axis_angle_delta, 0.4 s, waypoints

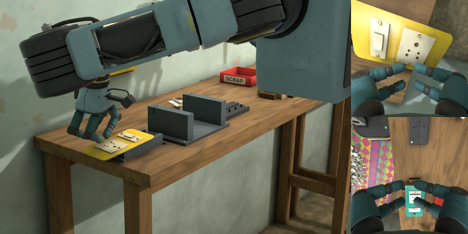R 394 -432 144, 0 0 -100, 100 0 0, 14, tips 19 -15 109, 19 15 109, -19 15 109, -19 -15 110. L 491 153 29, 11 -5 -99, -23 97 -7, 13, tips 19 15 109, 19 -14 109, -19 -15 109, -19 15 109. Base. Camera -313 898 434, 59 -75 -31, -79 -62 0

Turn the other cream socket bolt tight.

right position: 0.0 0.0 0.0; rotation: 0.89 -0.15 0.44 0.2; gripper: 1.3; thumb: 0.0 0.0 0.0; index: 0.0 0.0 0.0; middle: 0.0 0.0 0.0; ring: 0.0 0.0 0.0
left position: -0.1 0.2 -0.4; rotation: 0.00 0.04 1.00 7.0; gripper: 1.3; thumb: 0.0 0.0 0.0; index: 0.0 0.0 0.0; middle: 0.0 -0.2 -0.1; ring: 0.0 0.2 0.0
base: -0.1 0.0 0.0
